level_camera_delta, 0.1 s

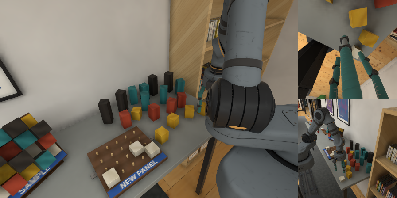R 257 473 562, 0 100 0, -39 0 92, 72. Base. Camera 557, -3 57 82, 100 5 0

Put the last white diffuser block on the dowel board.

R536505518500499499500 B500500500
